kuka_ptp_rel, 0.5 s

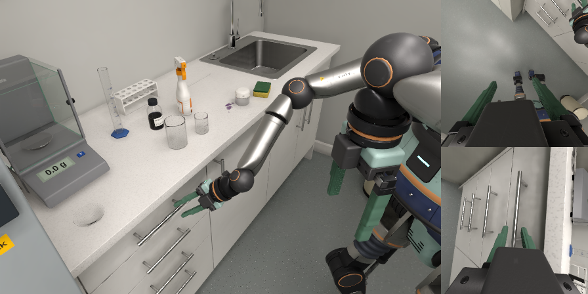R joints 74 14 -121 53 -153 45 -144, 684 -203 55, 76 -23 -61, 47 -46 76, 28. L joints 111 37 -86 100 -70 103 -114, 411 150 392, 0 0 -100, 0 -100 0, 80. Torso joints 390. Camera 642 429 749, -11 -79 -60, -99 15 -3

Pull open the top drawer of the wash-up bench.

R: PTP_REL {A1 -6.25, A2 -8.61, A3 0.84, A4 -23.34, A5 6.94, A6 -11.42, A7 -9.36}
R: GRIP(0.3)
